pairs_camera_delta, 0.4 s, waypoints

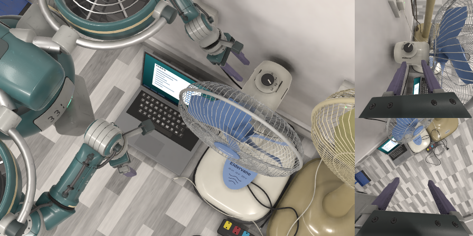R -119 85 1362, 11 21 97, 33 91 -23, 80. L 181 -136 1662, 56 41 72, -39 90 -21, 41. Camera 2172, -6 -31 -95

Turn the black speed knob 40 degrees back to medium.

R: position x=+0 y=+0 z=+0 | L: position x=+59 y=+11 z=+16 rotation rx=+0.6 ry=+1.8 rz=-0.3 grip=+21
